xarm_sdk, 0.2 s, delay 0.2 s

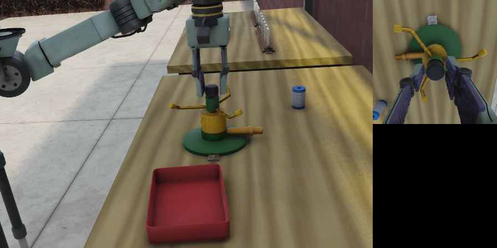R 655 -375 136, 0 0 -100, -86 50 0, 36. Base. Camera 339 -1166 431, 28 87 -41, 94 -34 -8
arm.set_servo_cartesian([655.2, -375.0, 136.0, 180.0, -0.1, -120.1])
arm.set_gripper_position(256)
base.move(0.0, 0.0, 0.0)

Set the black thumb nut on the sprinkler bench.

arm.set_servo_cartesian([655.1, -374.7, 136.2, 180.0, -0.1, -120.3])
arm.set_gripper_position(115)
